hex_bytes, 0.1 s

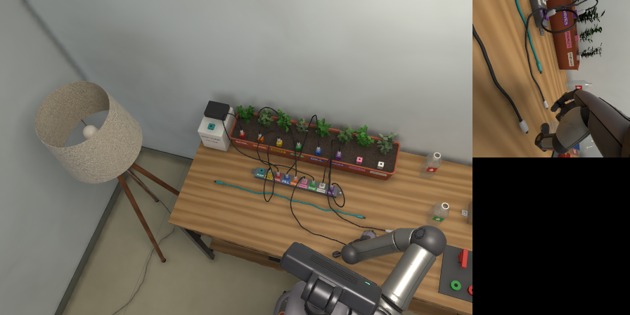R 294 1588 383, 45 88 -16, 35 -1 94, 15, tips 14 20 90, 14 59 91, 6 37 63, -8 34 55. Base. Camera 2460, -13 89 45, 99 15 0

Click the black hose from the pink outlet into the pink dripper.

8117FE855800800800CF0800800800800800800800800800800800800800800800
